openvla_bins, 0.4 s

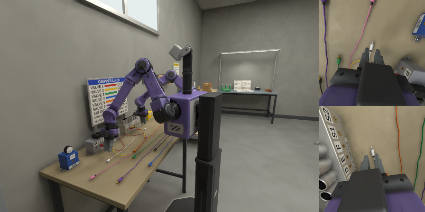R -138 144 1405, 12 89 44, 92 7 -38, 18. L -301 255 923, -7 100 -2, -94 -6 34, 19. Base. Camera 521, -2 -98 -22

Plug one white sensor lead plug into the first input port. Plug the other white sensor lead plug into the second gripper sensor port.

129 143 131 128 128 128 50 128 143 132 128 131 129 52 128 128 128
